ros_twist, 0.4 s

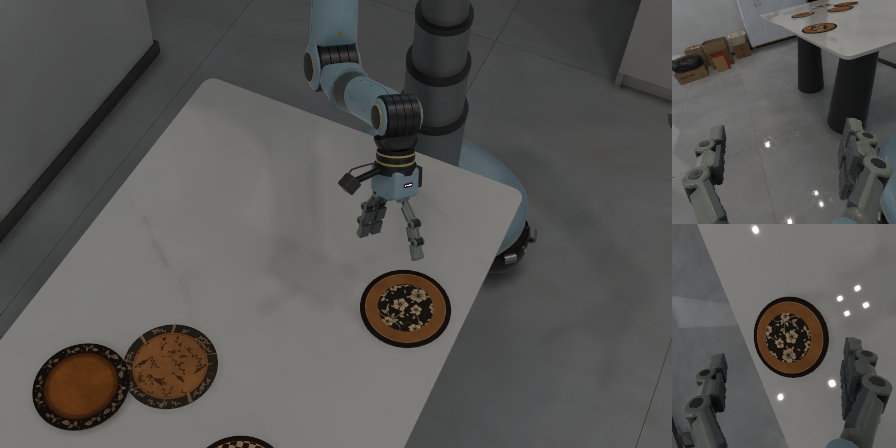R 543 -326 125, 49 -17 -86, -85 -33 -41, 104. L 445 344 65, 46 -84 -30, -89 -42 -20, 104. Camera 1441 -750 1521, -56 20 -80, 33 94 1

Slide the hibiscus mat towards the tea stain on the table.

finished: true
